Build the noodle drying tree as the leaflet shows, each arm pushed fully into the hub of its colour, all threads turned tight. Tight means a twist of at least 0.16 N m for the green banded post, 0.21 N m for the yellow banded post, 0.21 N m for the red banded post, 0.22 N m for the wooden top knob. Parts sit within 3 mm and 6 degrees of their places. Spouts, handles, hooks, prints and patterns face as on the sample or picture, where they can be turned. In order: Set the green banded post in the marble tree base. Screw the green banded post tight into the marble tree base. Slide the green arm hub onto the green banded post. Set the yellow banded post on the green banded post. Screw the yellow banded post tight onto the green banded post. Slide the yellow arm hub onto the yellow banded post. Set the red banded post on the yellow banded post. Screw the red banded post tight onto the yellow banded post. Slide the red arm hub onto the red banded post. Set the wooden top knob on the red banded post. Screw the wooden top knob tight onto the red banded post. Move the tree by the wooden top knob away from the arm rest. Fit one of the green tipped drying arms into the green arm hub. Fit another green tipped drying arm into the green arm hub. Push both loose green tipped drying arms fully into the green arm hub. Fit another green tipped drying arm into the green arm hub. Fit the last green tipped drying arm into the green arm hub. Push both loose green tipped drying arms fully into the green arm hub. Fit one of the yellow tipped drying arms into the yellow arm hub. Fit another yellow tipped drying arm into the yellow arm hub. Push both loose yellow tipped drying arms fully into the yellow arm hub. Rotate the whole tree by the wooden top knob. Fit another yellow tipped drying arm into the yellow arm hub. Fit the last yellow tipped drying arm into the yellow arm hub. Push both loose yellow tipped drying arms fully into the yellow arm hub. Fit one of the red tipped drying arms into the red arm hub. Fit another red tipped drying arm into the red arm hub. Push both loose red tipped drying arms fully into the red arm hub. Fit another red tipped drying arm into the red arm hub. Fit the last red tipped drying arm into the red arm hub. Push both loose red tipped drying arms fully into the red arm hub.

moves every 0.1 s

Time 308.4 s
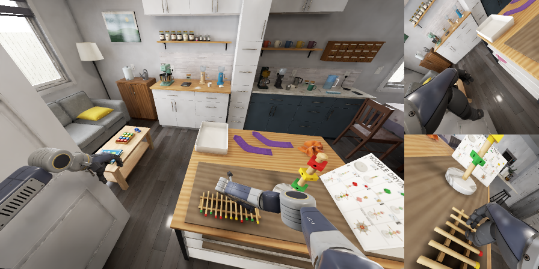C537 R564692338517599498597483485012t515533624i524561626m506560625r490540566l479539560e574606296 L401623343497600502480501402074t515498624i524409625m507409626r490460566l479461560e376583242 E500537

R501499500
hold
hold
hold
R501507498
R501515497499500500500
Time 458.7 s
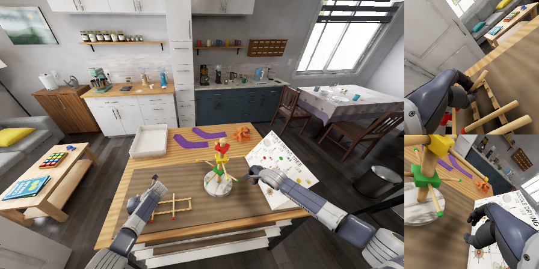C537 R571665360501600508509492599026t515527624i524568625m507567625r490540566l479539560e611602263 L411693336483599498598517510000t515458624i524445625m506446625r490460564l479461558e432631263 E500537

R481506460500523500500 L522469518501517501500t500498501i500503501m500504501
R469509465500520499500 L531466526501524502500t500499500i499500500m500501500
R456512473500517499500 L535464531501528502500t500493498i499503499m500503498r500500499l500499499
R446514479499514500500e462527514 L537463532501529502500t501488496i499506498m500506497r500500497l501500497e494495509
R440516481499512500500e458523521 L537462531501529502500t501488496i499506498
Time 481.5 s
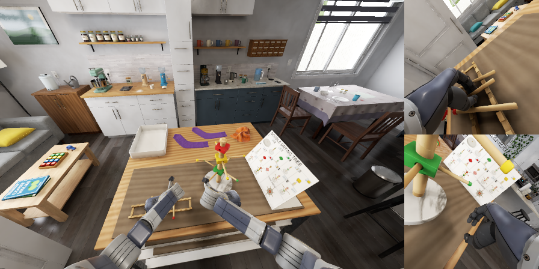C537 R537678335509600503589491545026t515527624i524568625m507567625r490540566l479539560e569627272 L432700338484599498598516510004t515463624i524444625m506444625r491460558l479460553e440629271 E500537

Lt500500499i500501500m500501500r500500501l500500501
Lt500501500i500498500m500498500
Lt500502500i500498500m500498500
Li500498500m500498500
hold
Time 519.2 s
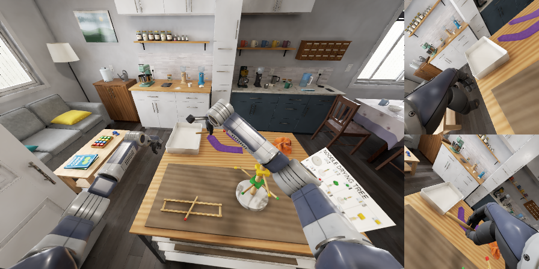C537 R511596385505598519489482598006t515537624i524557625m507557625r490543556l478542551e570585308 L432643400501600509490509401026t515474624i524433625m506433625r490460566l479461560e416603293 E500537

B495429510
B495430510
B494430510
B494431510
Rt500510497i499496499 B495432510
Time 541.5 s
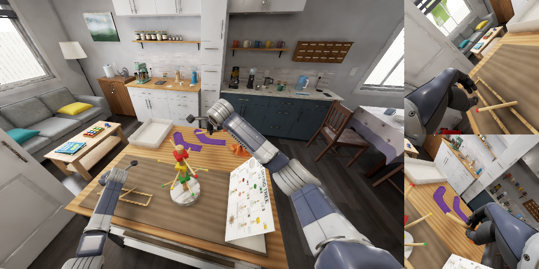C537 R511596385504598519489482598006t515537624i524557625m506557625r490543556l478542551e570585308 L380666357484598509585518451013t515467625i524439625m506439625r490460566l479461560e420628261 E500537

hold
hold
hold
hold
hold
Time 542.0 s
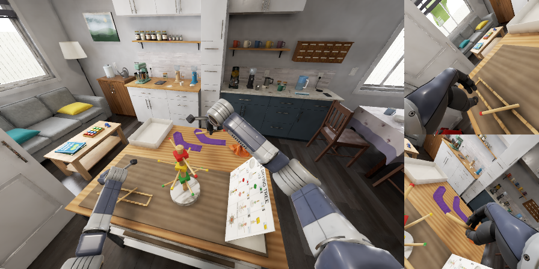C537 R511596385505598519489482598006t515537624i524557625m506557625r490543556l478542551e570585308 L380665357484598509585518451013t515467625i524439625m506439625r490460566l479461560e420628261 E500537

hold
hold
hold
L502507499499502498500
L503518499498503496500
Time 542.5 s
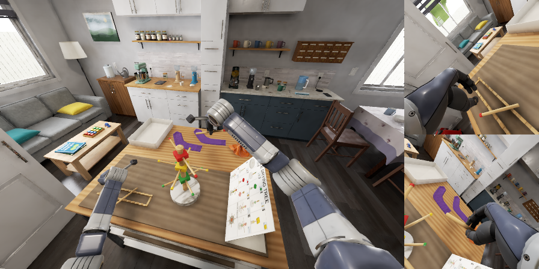C537 R511596385504598519489482598006t515537624i524557625m506557625r490543556l478542551e570585308 L380666358486599508585517450013t515467625i524439625m506439625r490460566l479461560e420628261 E500537

L503528498497505495500
L505536498496507494500e496498501
L505539497496507494500
L504536497496507494500
L504529498497506495500
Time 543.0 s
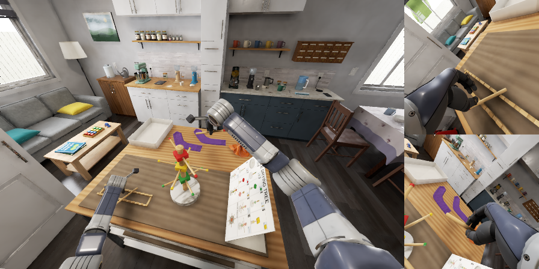C537 R511596385505598519489482598006t515537624i524557625m506557625r490543556l478542551e570585308 L383685357497600502579503439013t515467625i524439625m506439625r490460566l479461560e419627261 E500537

L503519499498504497500
L502509499499502498500
hold
L501499498
hold
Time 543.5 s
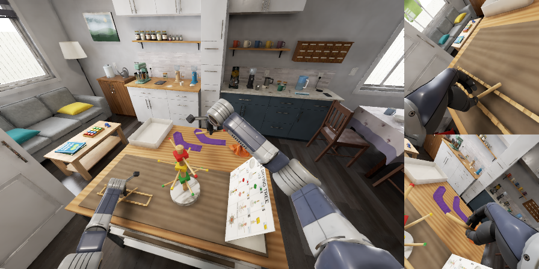C537 R511596385505598519489482598006t515537624i524557625m506557625r490543556l478542551e570585308 L383691357501600500577499436013t515467625i524439625m506439625r490460566l479461560e419627262 E500537

hold
hold
L501507499
L501515499500500501500
L501517499
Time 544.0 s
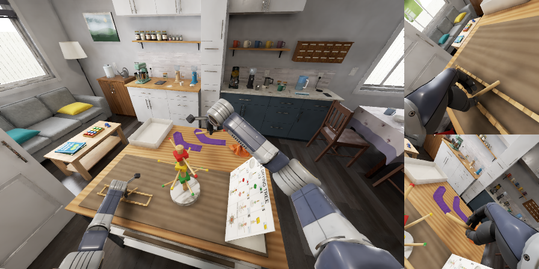C537 R511596385505598519489482598006t515537624i524557625m506557625r490543556l478542551e570585308 L383696356500600499577500436013t515467625i524439625m506439625r490460566l479461560e419626263 E500537

L501514499
L501508498
hold
hold
Lt500495500i500504500m500504500
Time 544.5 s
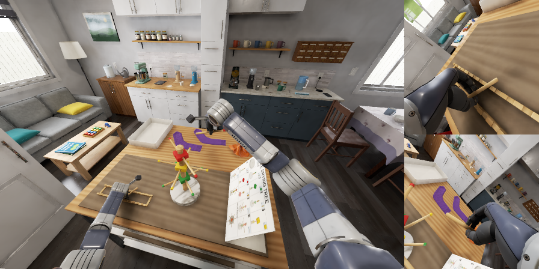C537 R511596385505598519489482598006t515537624i524557625m506557625r490543556l478542551e570585308 L384699356500600500577500436013t515467625i524440625m506439625r490460566l479461560e419626264 E500537

Lt500494500m500505500
Li500505500m500505500
Lt501498499i500501499m500501499
Lt501493497i499502499m500502498r500500499l500500499
Lt501489496i499504499m499504498r500500497l500500497
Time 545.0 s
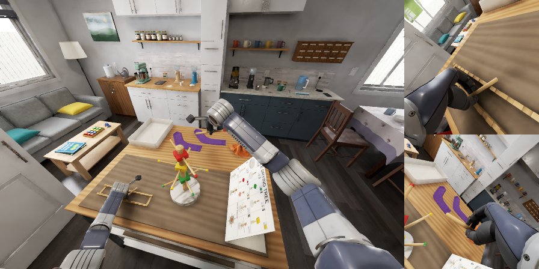C537 R511596385504598519489482598006t515537624i524557625m506557625r490543556l478542551e570585308 L384699356500600500577500436007t515464625i524442625m507442625r490460566l479461560e419626264 E500537

Lt501487496i499505499m499505498l501500497
Lt501489497i499506498m499506498r500500497
Lm500506497r500500497l501499498
L500499499l500500498
Lr500500497l500500498
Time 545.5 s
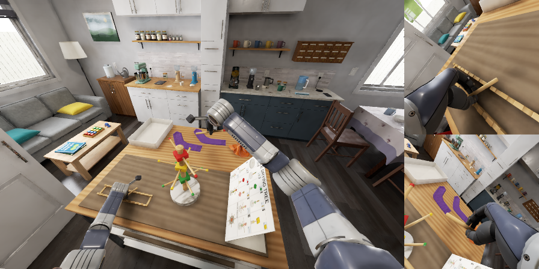C537 R511596385505598519489482598006t515537624i524557625m506557625r490543556l478542551e570585308 L383699356500600500577500436005t515463624i524443625m506442625r490460561l479460555e419626264 E500537

Lr500500497l500500498
hold
R501501498500499500500t502510497i499495498 L501497499r500499497l500499498
R498509499499494501500 L501488499
R494519500497488501500 L502478498
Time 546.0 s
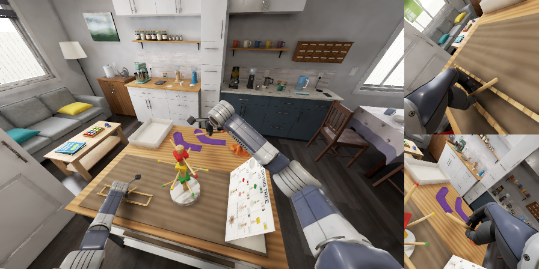C537 R510599385503598517483483597006t515536624i524557625m506557625r490543556l478542551e571586308 L384696357500600500577500436005t515463624i524443625m507442625r491459557l479459552e419626264 E500537

R491531500495482501500 L506472498501501500500r499499499l500499499
R488539500495477502500 L512469498501501501500e500503491
R488537499495478502500 L522464497502502502500e504505489
R488529498496482502500 L530459497503503503500r500499499l500499499e509507488
R488517495498489501500 L534456496504503504500e511507490
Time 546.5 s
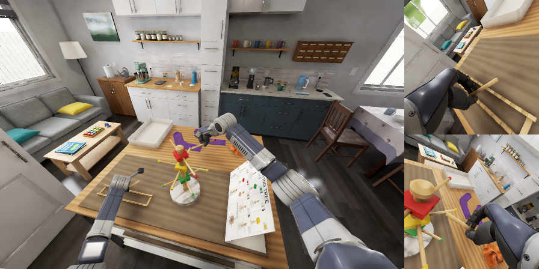C537 R503618385496600508450491586006t515536624i524557625m506557625r490543556l478542551e570593305 L394676356496600504575506434005t515463624i524443625m507442625r490458556l478458551e422630257 E500537

R489507493499495500500 L536454496504503504500e510505493
R493502494 L536454495504503504500e507503497
R498500497 L536454495503503503500
L536454496503504503500
R501499499 L536454497504504504500
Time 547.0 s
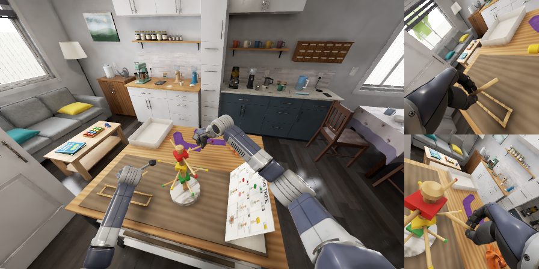C537 R500619383496600507447492585006t515536624i524557625m506557625r490543556l478542551e569594305 L413651354490599512569516430005t515463624i524443625m507442625r490458556l478458551e426632255 E500537

L536454497504503504500
L536454496504503504500
L536454496504503503500
L535456495504504504500e494489525
L536463493508506506500
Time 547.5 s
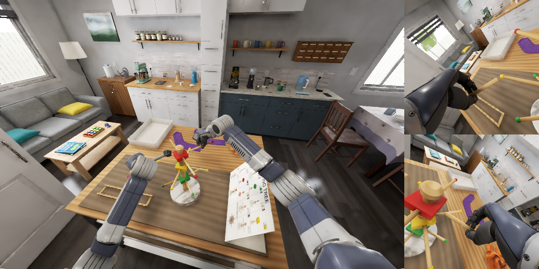C537 R500619383496600507447492585006t515536624i524557625m506557625r490543556l478542551e569594305 L432626353483596522563528427005t515463624i524443625m507442625r490458556l478458551e425629264 E500537

L536473491512509509500
L533483489514511510500
L529491490515510510500
L524496495510507506500
L518498502505504503500
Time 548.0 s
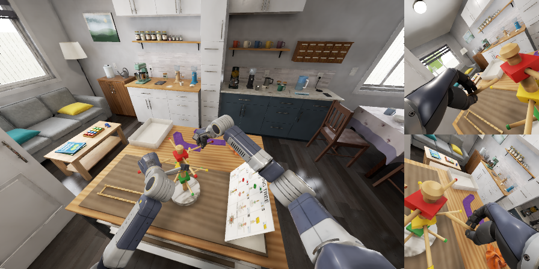C536 R500619384496600507447491585006t515536624i524557625m506557625r490543556l478542551e569594305 L447619351474585546545552428005t515463624i524443625m507442625r490458556l478458551e431633256 E500537

L509500504
hold
hold
hold
hold
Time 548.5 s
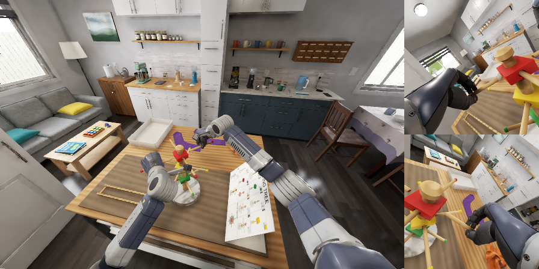C537 R500619383496600507447491585006t515536624i524557625m506557625r490543556l478542551e569594305 L449619351474585547544553428005t515463624i524443625m507442625r490458556l478458551e431633257 E500537

hold
hold
hold
hold
R500499498
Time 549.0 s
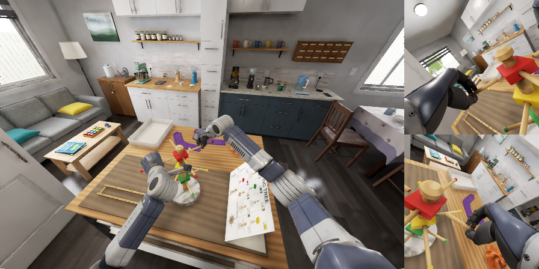C537 R500619383496600507447492585006t515536624i524557625m506557625r490543556l478542551e569594305 L449619351474585547544553428005t515463624i524443625m507442625r490458556l478458551e431633257 E500537

hold
hold
R498499496 L504499500500500499500
R495499495 L507498503e495495514
R493499495500499500500 L508498504500500499500
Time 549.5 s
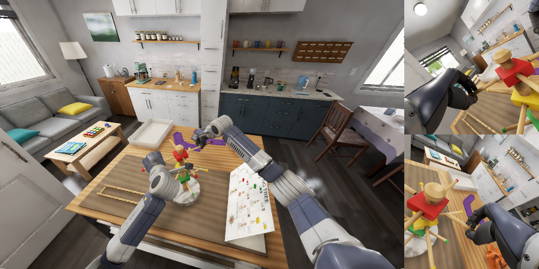C537 R498619382496600507447491585006t515536624i524557625m506557625r490543556l478542551e568594305 L451619353475585547545553428005t515463624i524443625m507442625r490458556l478458551e430632259 E500537

R493499495t500510497m499496499 L507500503
R494499495 L506500502
R495499494 L505499501
R495499494 L503499500
R495499495 L502499499
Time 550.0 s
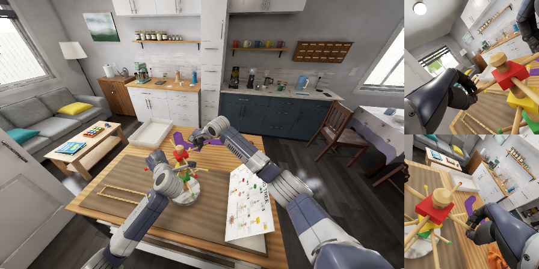C537 R495618380496600507447491584006t514536624i524557625m506557626r490543556l478542551e567595305 L453619354475585546545552428005t514463624i524443625m507442625r490458556l478458551e430630263 E500537

hold
hold
R499499498500499501500
hold
hold
R500499498t502508498i499496499m500497499 Lt502492498i499504499m500504499
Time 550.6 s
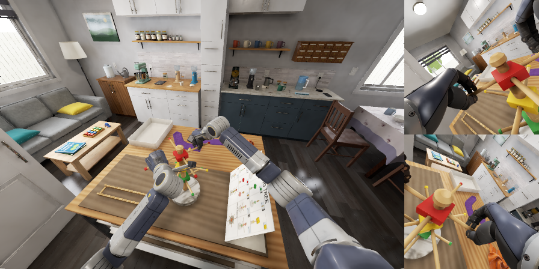C537 R495619380495600507446491584006t514536624i524557625m505557626r490543556l478542551e567595305 L453619354475585546546552428005t514463624i524443625m506443625r490458556l478458551e430630263 E500537

R501499499t501503499i500499499m500499499 L501500498t501497499i500501499m500501499
Rt500499500i500501500m500501500 L500500498t500501500i500499500m500499500
R503498500t500498500i500502500m500502500 L499498497t500502500i500498500m500498500
R508492502t500497500i500503500m500503500 L495493491t500503500i500497500m500497500
R514486506t500496500i500504500m500504500 L491489485t500504500i500496500m500496500
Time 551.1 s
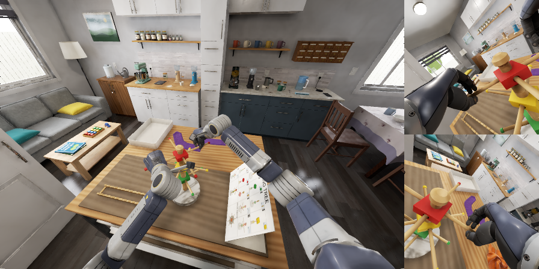C537 R497616381495600507446491584011t514534624i524560625m506560626r490543556l478542551e568594305 L451617351476585546545552428011t514466625i524440625m507440625r490458556l478458551e430631261 E500537

R521487510t501492500i500507500m500508500r500498504l500498504 L484489481t500509500i500493500m500493500r500500503l501502503
R528491514i500506500r500499504l500499503e510491502 L476493478t501507500i500494500r500501503l501503504
R534495518r500498507l501498506e512491501 L469497477r500502507l500501504
R536500521m501502500l500499503 L465500477i500498500r500500504l500501502
R533506519r500500504l500500502 L467505482r500501503l500500502
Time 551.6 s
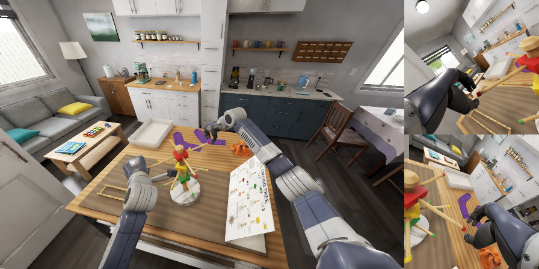C537 R514614391495600507446491584026t515527624i524567625m506567626r490541563l478539556e573590306 L436615340476585546545552428025t515473624i524433625m507433625r490459562l478460555e437636243 E500537

R525515514r500500502l500500502 L472512489500499501500r500500502
R514527508501501500500r500500502 L480524501l500500502
R504538502 L487534513500499501500r500500502
R498544500r500500502l501500502 L490538518499499502500r500500502l500500502
R496544499 L490538518
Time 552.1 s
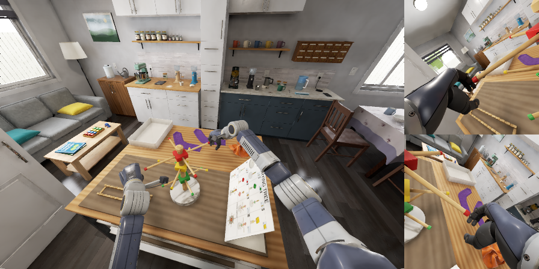C537 R518632395495600508447491584026t515526624i524567625m507568626r490541566l479539559e572596303 L427631345473585545545552428025t515473624i524433625m507433625r490459565l478460558e451636232 E500537

R496536498500501500500e495511495 L491532515r500500502
R498527498e497506497 L494524510500500501500l501500501
R499514498 L498512504
R500504497 L500503500
Ll500501501
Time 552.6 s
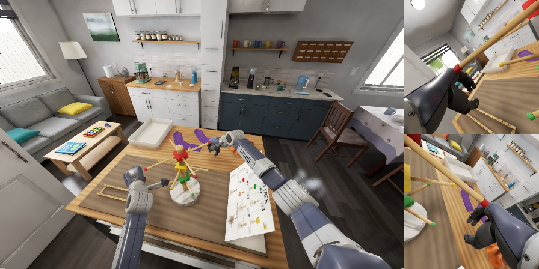C537 R517643395495600508447491585026t515526624i524567625m507568626r490541566l479539560e571601301 L425640349472585545545553428026t515473624i524433625m507433625r490459566l479460559e451636232 E500537

hold
hold
hold
R499498500
hold
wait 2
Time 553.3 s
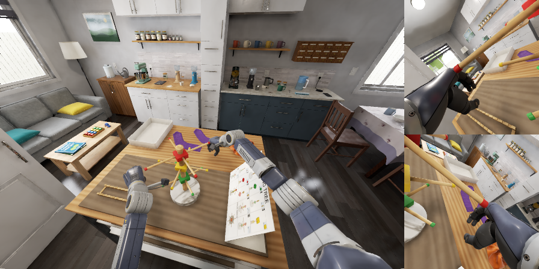C537 R517642395495600508447491585026t515526624i524567625m507568626r490541566l479539560e571600301 L425640349472585545545553428026t515473624i524433625m507433625r490459566l478461560e451636232 E500537

R496500496 L504499501
R493500494 L507499503501499500500
R492500493500500499500 L507500503
R493500494 L506500502
R494500495 L506500502
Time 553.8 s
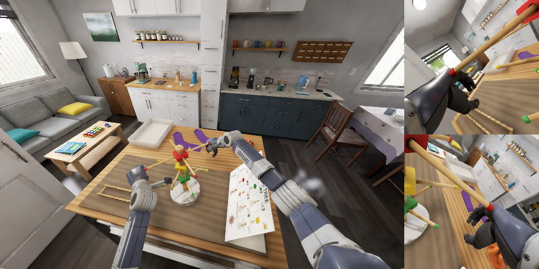C537 R515643393496600508448491585026t515526624i524567625m507568626r490541566l479539560e570601300 L427640351472585545545553429026t515473624i524433625m507433625r490459566l478461560e447637234 E500537

R493500495 L507500503
R491499494 L509500503
R490499493 L510500503
R489499493 L511500503
R489499493 L511500503
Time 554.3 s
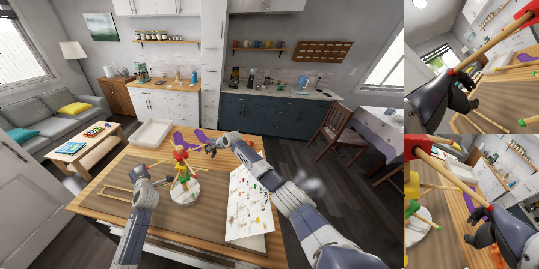C537 R513643392494600506448492585026t515526624i524567625m507568626r490541566l479539560e570602300 L429640353473585546546553429026t515473624i524433625m507433625r490459566l478461560e445637236 E500537

R489500493 L511500503
R489500493 L512500503e481498513
R489500493 L512500503
R489500493 L510501503
R490500493 L510501501
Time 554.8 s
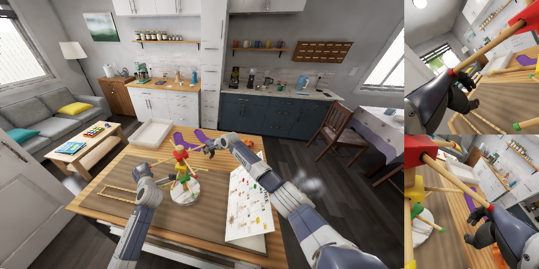C537 R510643390493600506449492586026t515526624i524567625m507568626r490541566l479539560e569603300 L432640355474585547547553430026t515473625i524433625m507433625r490459566l478461560e441636239 E500537

hold
R491499494
hold
hold
R499498499 L501502494
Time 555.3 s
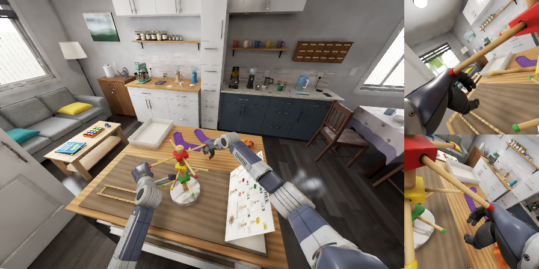C537 R510644390492600505449492586026t515526624i524567625m507568626r490541566l479539560e569603300 L432640355475584548547553430026t515473625i524433625m507433625r490459566l478461560e441636238 E500537

R508496504t500498500i500503500m500502499 L493501489t500503500i500498500m500497500
R517492510 L484497483
R523489513t500496500i500504500m500504500 L479490479t500504500i500497500m500496500
R525483514t501493500i500506500m500506500 L478484475t500507500i500493500m500493500
R527478515t501496500i500504500m500504500 L478480473t500503500i500496500m500497500
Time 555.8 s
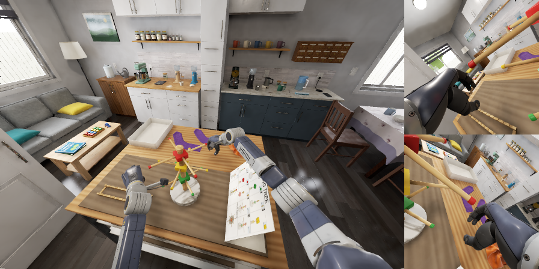C537 R518639396496600507447492585035t515522624i524571625m507572625r490541566l479539560e571599302 L423636347472585545545553428034t515478625i524429625m507428625r490459566l478461560e454636231 E500537

R527475516t500490500i500510500m500509500 L478478473t500510500i500490500m500490500
R525476515t500496500i500504500m500503500 L479478473t500503500i500497500m500497500
R520480512t500490500i499509500m500509500 L482481477t500510500i500491500m500491500
R515486508t500494500 L486486483
R508492504i500505500 L492493490
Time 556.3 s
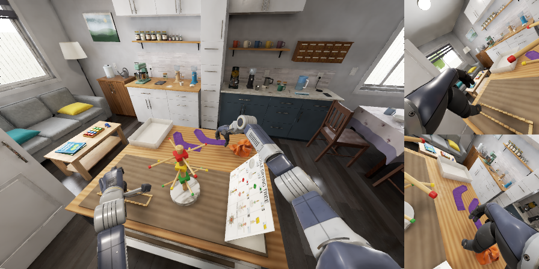C537 R531628404496600507447491585056t515511624i523582625m507582625r490541566l479539560e572590306 L413626334472585545545553428056t515489625i524418625m507418625r490459566l478461560e463635228 E500537

hold
L500499498
hold
hold
hold
L499500499
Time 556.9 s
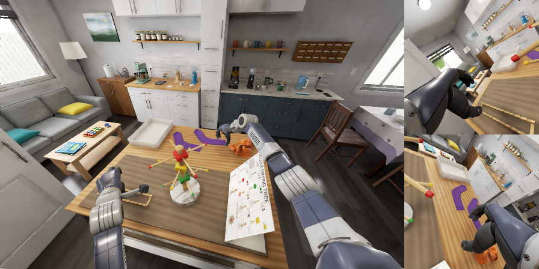C537 R531627404496600507447491585059t515510624i524584625m507584625r490541566l479539560e572590306 L413625334472585545545553428060t514491625i524416625m507416625r490459566l478461560e463634228 E500537

R500499497
hold
hold
hold
hold
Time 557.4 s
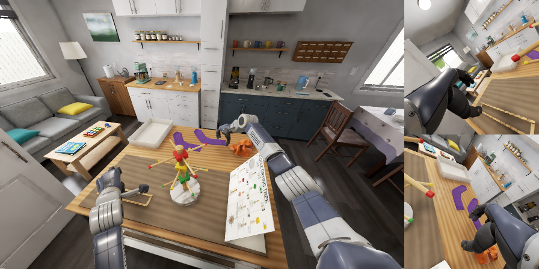C537 R531627404496600508447491585059t515510624i524584625m507584625r490541566l479539560e572590306 L413626334472585545545553428060t514491625i524416625m507416625r490459566l478461560e463634228 E500537

hold
hold
hold
hold
hold
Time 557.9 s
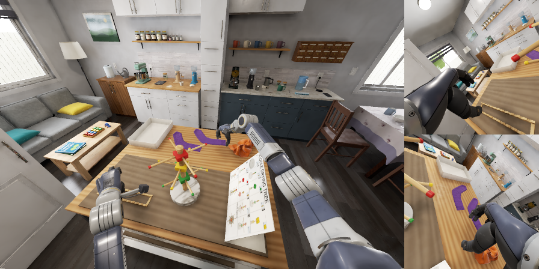C537 R531627404496600507448491585059t515510624i524584625m507584625r490541566l479539560e572590306 L413626334472585545545553428060t514491625i524416625m507416625r490459566l478461560e463634228 E500537

done
